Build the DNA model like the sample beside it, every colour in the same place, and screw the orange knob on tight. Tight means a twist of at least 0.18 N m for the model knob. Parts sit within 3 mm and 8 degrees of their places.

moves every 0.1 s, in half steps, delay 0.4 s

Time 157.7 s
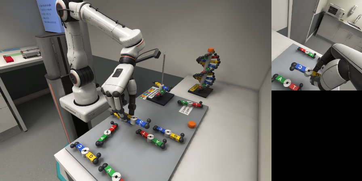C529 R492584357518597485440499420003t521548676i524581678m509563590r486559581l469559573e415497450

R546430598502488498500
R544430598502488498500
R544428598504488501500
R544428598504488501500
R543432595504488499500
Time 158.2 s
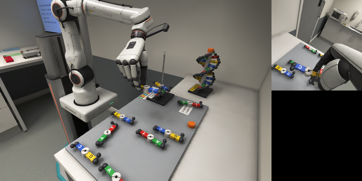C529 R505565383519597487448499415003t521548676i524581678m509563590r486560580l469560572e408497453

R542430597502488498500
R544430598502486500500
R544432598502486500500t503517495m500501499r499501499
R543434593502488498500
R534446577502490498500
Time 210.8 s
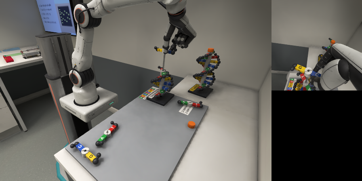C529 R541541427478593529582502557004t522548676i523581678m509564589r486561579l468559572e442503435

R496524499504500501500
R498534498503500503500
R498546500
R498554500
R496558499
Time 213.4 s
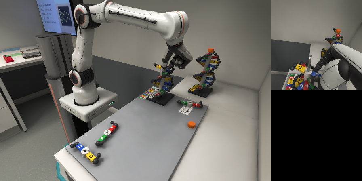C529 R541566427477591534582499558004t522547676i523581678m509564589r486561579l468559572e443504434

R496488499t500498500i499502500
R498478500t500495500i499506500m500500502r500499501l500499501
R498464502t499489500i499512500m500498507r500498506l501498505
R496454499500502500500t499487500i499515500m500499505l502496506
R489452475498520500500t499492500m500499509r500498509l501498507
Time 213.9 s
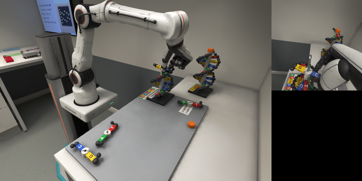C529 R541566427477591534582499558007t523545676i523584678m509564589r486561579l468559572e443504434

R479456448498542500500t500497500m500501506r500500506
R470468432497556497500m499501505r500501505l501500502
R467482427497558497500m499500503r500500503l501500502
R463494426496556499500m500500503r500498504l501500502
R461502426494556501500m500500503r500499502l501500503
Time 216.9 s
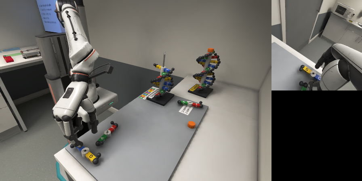C529 R452597337521597489449502414029t521532676i522601678m509562605r486557594l470555585e408498462

hold
hold
hold
R502500500
hold
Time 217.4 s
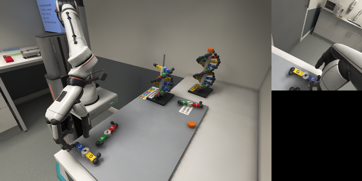C529 R446600336518597487440500420029t521532676i522601678m509562605r486557594l470555585e409497460

R502500502
hold
hold
R500500500
R502508500t500504500i500494499
R503524503
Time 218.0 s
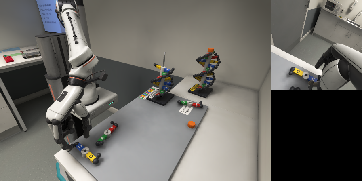C529 R446600337518598487440500420029t521532676i522601678m509562605r486557594l470555585e409497459

R505536505t500504500i500495500
R503538503t500503500i500497500
R500532500t500503500i500496500
R500522500t500503500i500496500
R500512502t499504500i499496500
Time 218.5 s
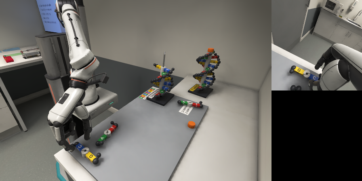C529 R447603337518598487440500420023t522535676i522597678m509562605r486557594l470555585e410497458

R500504502498500500500i500496500
Rt500504500i500495500
Rt500504500i500495500
Rt500504500i500495500
Rt500504500i500495500
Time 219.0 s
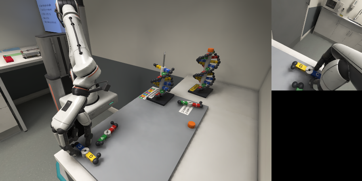C529 R447610337518598487440500420015t521540676i522591678m509562605r486557594l470555585e412497455

Rt500504500i501495500
Rt500504500i501495500
Rt500502499i500496499
R500496500t501509497i501490496m500500497r500501497l501501497
R500488500t501515495i502485494m500499495r500500496l501501496
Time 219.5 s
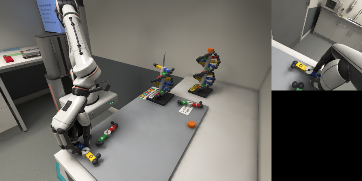C529 R447610337518597486440500420006t521546677i522584678m509562605r486557594l470555585e411497455

R500474500t502517495i503485494m500500495r500500496
R500454500t502517495i503485495m500500495r500500496l501501496
R513438515m500500496r500500496
R541432548500496500500m500500496r500501496l500501497
R561432575502492500500i502484494m500500496r500501496l500501497
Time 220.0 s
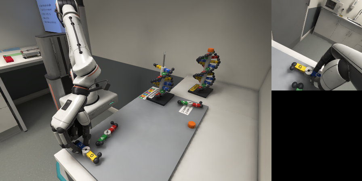C529 R447608337518597486439500420003t521547676i523581678m509562602r486557590l470556581e411497455

R571436585502490500500m500500496r500501496l500501497
R573440586502490498500m500500496r499501496l500501497
R573440586502490498500m500500496l500501497
R573438586504488499500t503516495m500501496r499502498
R573438586504488499500
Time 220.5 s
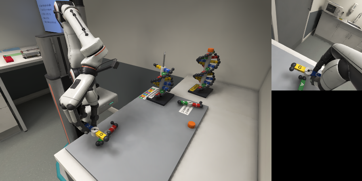C529 R457591348518597486442499419003t521548676i523581678m509563595r486558584l470558576e404498465

R572440583504490499500
R572438583504490499500r500502499
R573438586504490499500
R571438585504490499500
R571436585504490501500
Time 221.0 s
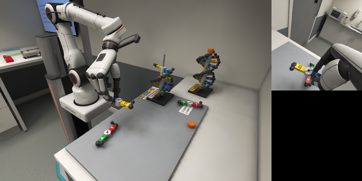C529 R477574371519597487449498414003t521548676i523581678m509564589r485560580l469559573e392501466

R571436585504490501500
R571438587504490499500
R571438587502492498500
R569438585502492498500
R571436587502490498500
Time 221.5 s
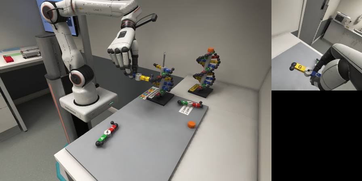C529 R497557394519597489456498410003t521548676i523581678m509564589r486561580l469559572e393499456

R569438589502492498500
R568438591502492498500
R562444583502492498500
R546458561502494498500
R528472539
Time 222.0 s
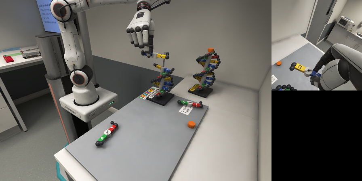C529 R517539417520597490462499407003t521548676i523581678m509564589r486561580l469559572e408497451

R513486517502498498500
hold
R498500498
hold
R498510500500502498500
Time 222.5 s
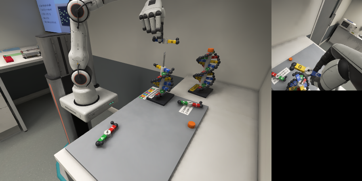C529 R530528435521597492466499406003t522548676i523581678m509564589r486561580l469559572e426498454

R498532500500506498500
R498544500500506498500
R498540498500504500500
R498530498
R498520500500500502500
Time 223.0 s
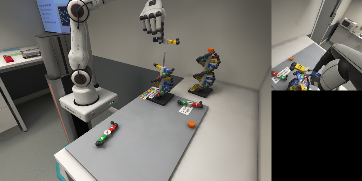C529 R530530435522597492465500406003t522548676i523581678m509564589r486561580l469559572e426498454

R498514500
R498514498
R497510497502500500500t504516495i502485495
R496504499
hold
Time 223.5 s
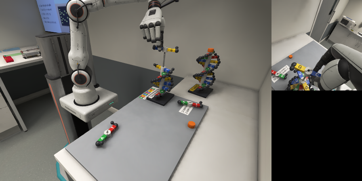C529 R530539435521597492463500407003t522548676i523581678m509564589r486561580l469559572e425498454

hold
R498498498
hold
hold
R497496495
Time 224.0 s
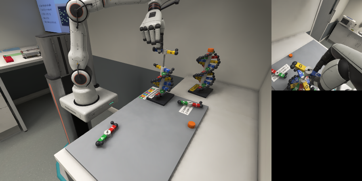C529 R530541435521598492463500407003t523548676i523582678m509564589r486561580l469559572e425498454

hold
hold
R497498497
hold
hold
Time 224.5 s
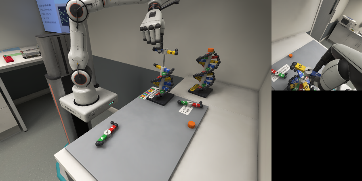C529 R530541435520598492463500407003t522548676i523582678m509564589r486561580l469559572e425498454

R496500499496498499500
R496502499495498497500
R496506499
R497510497498500498500
R497514497
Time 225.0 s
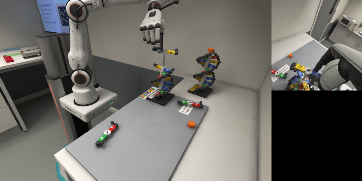C529 R530541435521598492464500407003t522548676i523582678m509564589r486561580l469559572e424498453

R496518499
R496524499498500498500
R497534497499500496500
R497550497
R497562497
